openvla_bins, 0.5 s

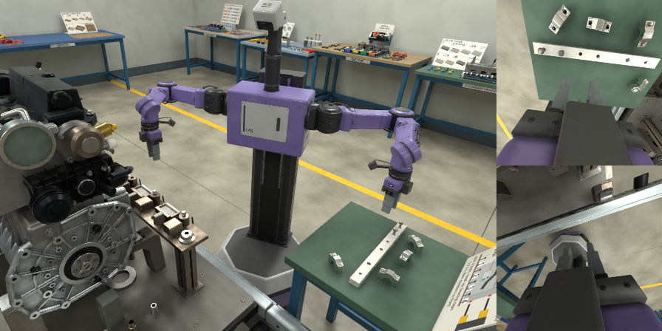R -393 -42 1370, -3 87 49, -63 -39 67, 30. L 486 142 1130, -4 87 49, -73 31 -60, 34. Base. Camera 823, 3 -87 -49

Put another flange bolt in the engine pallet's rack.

128 128 128 128 128 128 80 156 154 155 129 122 124 93 128 128 128
